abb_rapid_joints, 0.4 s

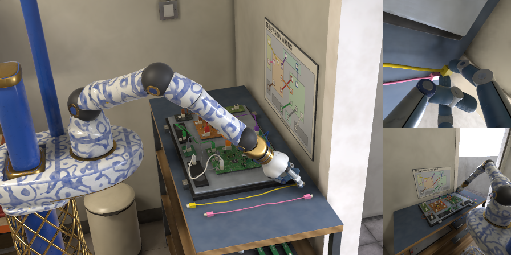R joints 47 59 27 86 12 1 -49, 684 -273 38, 66 -5 -75, 74 -6 67, 22, tips 0 30 107, 14 3 150, -13 3 150. Torso joints 590. Base. Camera 106 -1593 1053, 16 86 -49, 97 -22 -6
MoveAbsJ [47.4,59.4,26.7,86.4,12.5,1.5,-48.5], vmax, fine, tool0;
g_MoveTo 21.8;
Set_thumb [0.0,29.8,106.6];
Set_index [13.6,3.2,149.9];
Set_middle [-12.6,2.6,149.6];
Set_torso [589.8];
Set_base [0.0,0.0,0.0];

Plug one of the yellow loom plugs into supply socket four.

MoveAbsJ [47.4,59.0,26.6,86.5,12.5,1.8,-48.4], vmax, fine, tool0;
g_MoveTo 6.9;
Set_thumb [0.0,29.7,106.6];
Set_index [1.2,1.0,144.9];
Set_middle [-0.8,0.5,145.1];
Set_base [0.0,-0.2,0.0];
